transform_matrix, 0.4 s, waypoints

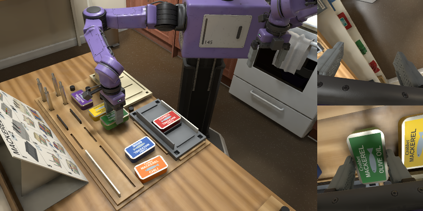R 416 -450 63, 1 1 -100, -79 -61 -1, 58. L 346 96 258, 0 0 -100, 0 100 0, 94. Base. Camera 1132 -341 757, -74 6 -67, 4 100 4
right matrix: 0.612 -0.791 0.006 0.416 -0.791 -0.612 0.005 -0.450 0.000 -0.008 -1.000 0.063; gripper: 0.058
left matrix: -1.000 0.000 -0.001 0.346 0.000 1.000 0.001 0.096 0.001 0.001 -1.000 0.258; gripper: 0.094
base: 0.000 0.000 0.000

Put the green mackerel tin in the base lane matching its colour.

right matrix: 0.613 -0.790 0.005 0.443 -0.790 -0.613 0.004 -0.357 0.000 -0.006 -1.000 0.126; gripper: 0.053
left matrix: -1.000 0.000 0.000 0.346 0.000 1.000 0.000 0.097 0.000 0.000 -1.000 0.258
base: 0.000 0.000 0.001
